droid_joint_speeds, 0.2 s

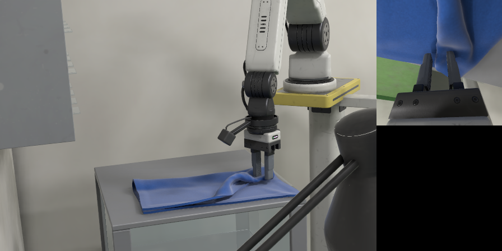R joints -6 35 122 0 22 21, 475 36 907, 1 0 -100, -26 -97 0, 22. Camera 1634 594 1327, -82 -52 -23, -53 85 -6

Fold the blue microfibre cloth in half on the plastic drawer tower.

[0.10, 0.01, 0.04, 0.00, -0.05, -0.10, 0.68]
